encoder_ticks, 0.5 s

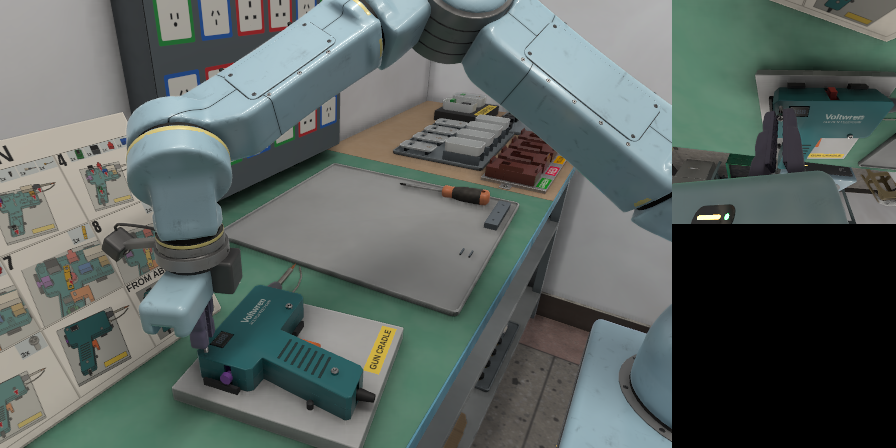R joints 2 54 59 92 -72 76 -158, 532 292 78, 0 0 -100, 44 -90 0, 7. Torso joints 411. Base. Camera 199 555 414, 48 -75 -46, -84 -55 1
2076,2658,2723,3096,1231,2913,254,7,411,0,0,2048

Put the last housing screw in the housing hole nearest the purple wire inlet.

2073,2665,2718,3101,1227,2900,265,5,411,0,0,2048
